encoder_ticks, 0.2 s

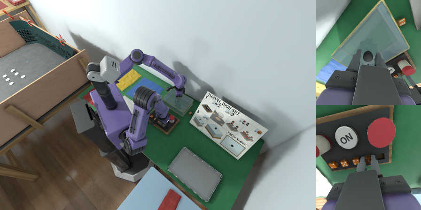R joints 157 -13 27 135 7 -21 12, 322 -103 45, 1 0 -100, 36 -93 0, 18. L joints 112 10 59 80 -38 -83 51, 532 14 98, -1 0 -100, -51 -86 1, 43. Torso joints 680. Base. Camera 76 -567 1146, 23 49 -84, 87 -48 -4
3834,1898,2354,3587,2129,1812,2186,18,3319,2165,2724,2953,1617,1103,2633,43,680,0,0,2048

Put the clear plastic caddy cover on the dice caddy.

3829,1896,2353,3586,2128,1816,2184,10,3312,2163,2719,2952,1609,1114,2630,43,680,0,0,2048
